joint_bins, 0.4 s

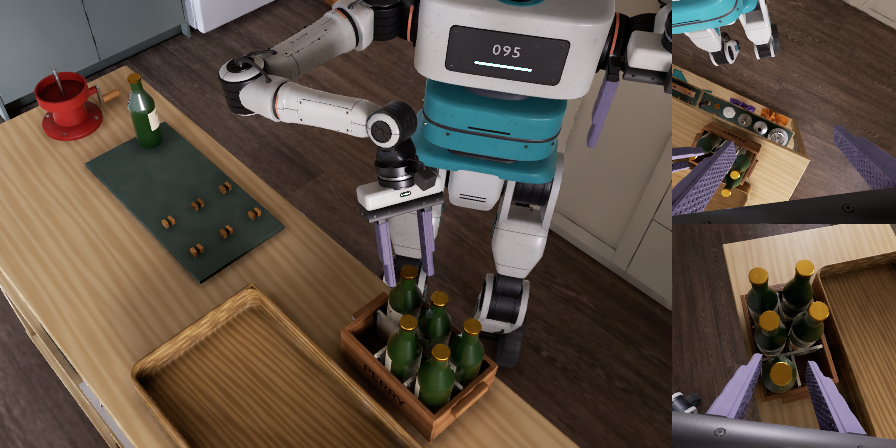R joints 83 40 -75 114 -107 81 39, 497 -92 202, 35 24 -91, 55 -83 0, 58. L joints 155 34 -123 89 140 -102 44, 389 207 460, 0 0 -100, 0 100 0, 128. Torso joints 359. Base. Camera 1216 -39 1140, -64 -16 -75, -24 97 0

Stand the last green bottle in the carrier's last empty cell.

135 166 143 150 143 145 143 115 128 128 128 128 128 128 128 255 128 128 128 128
